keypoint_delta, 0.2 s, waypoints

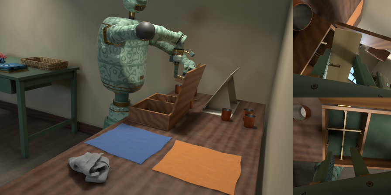R 192 275 1483, 0 100 0, -14 0 -99, 33. L 294 339 1607, -17 35 -92, 21 -90 -38, 44. Base. Camera 516, 2 28 96, 100 -7 0

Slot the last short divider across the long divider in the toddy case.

R505493507505501499494501502 L504508481478477504489470487 B500500500
